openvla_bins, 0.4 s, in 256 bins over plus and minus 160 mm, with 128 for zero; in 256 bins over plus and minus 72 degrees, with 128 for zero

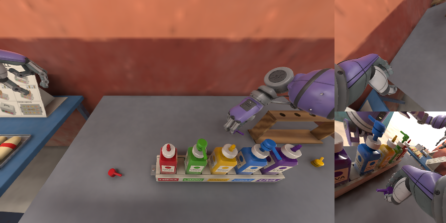R 280 74 470, 0 70 71, -93 27 -26, 18, tips 16 31 124, 24 63 125, 6 64 125, -10 41 57. L -437 -80 365, 0 71 71, -51 61 -61, 34, tips 15 -22 125, 24 -71 125, 6 -71 125, -10 -40 66. Base. Head 0 45. Camera 490, 0 -71 -71

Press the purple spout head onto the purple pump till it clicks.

141 131 79 128 149 148 8 127 127 128 128 127 128 128 127 128 128 130 127 128 128 128 128 128 128 90 128 128 128 128 128 128 128 128 128 128 128 128 128 128 128 128 128
